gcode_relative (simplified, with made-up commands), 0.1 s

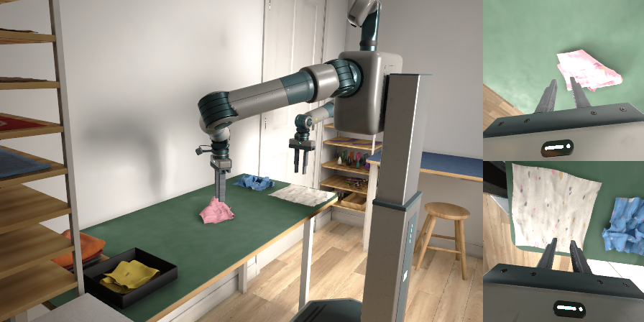R 426 -223 888, 0 1 -100, 100 2 0, 34. L 481 355 886, 0 -1 -100, 84 -54 0, 34. Base. Camera -464 1469 1396, 58 -78 -24, -80 -61 2

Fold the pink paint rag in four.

T2 G91 G1 X0.5 Y-1.9 Z-11.9 A-0.1 B-0.2 C1.9 S36.0
